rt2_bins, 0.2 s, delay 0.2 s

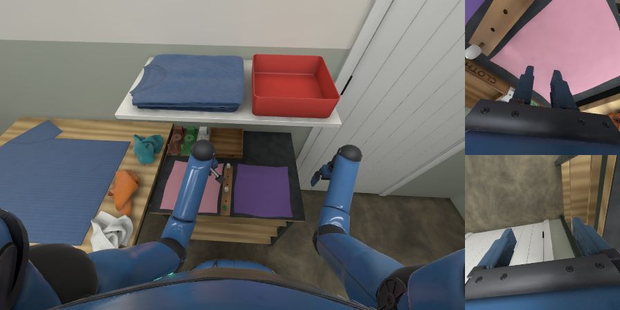R 516 -396 23, 0 0 -100, 0 100 0, 94. L 492 142 96, 16 12 -98, -61 79 0, 30. Head 3 54. Camera 103 4 794, 58 3 -81, 5 -100 0

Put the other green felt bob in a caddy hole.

0 128 128 128 128 128 128 0 102 108 128 128 129 106 173 128 128
